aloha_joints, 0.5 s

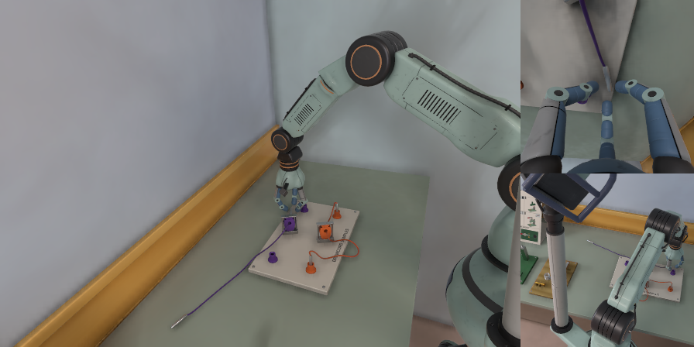R joints -9 47 84 -6 40 9, 564 78 833, 4 -4 -100, 100 7 3, 30, tips 0 -23 146, 19 11 147, -21 12 148. Torso joints 283. Base. Camera -137 689 1460, 72 -51 -47, -62 -78 -10
[-0.151, 0.820, 1.463, -0.100, 0.702, 0.153, 0.21, 0.000, -0.023, 0.146, 0.019, 0.011, 0.147, -0.021, 0.012, 0.148, 0.283, 0.000, 0.000, 0.000]

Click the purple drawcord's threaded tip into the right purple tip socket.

[-0.152, 0.793, 1.467, -0.097, 0.724, -0.035, 0.33, 0.000, -0.032, 0.133, 0.026, 0.015, 0.132, -0.027, 0.015, 0.133, 0.283, 0.000, 0.000, 0.000]
